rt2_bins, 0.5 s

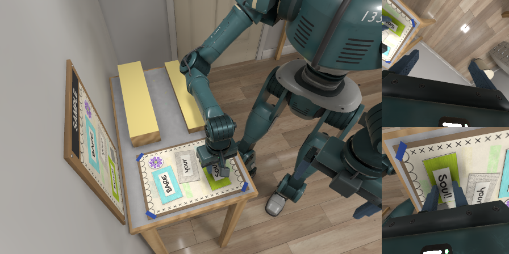R 441 -86 34, 0 0 -100, 89 -45 0, 31. L 440 180 268, 0 0 -100, 0 100 0, 110. Base. Camera 752 110 728, -44 -42 -80, -67 74 -2

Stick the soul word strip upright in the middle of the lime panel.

0 128 129 116 128 128 127 160 128 128 128 128 128 128 0 128 128 128
